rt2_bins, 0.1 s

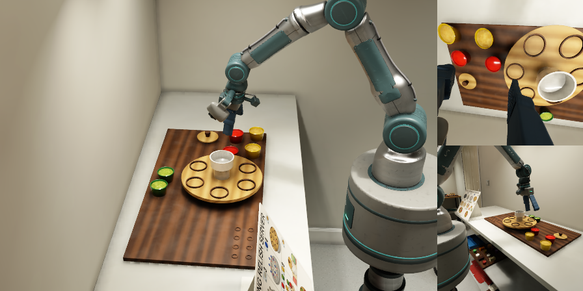R 575 -124 1037, 14 -11 -98, 22 97 -8, 90. Base. Camera 414 1546 2026, 10 -84 -53, -99 -11 0

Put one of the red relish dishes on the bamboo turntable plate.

0 128 109 125 128 133 125 0 128 128 128
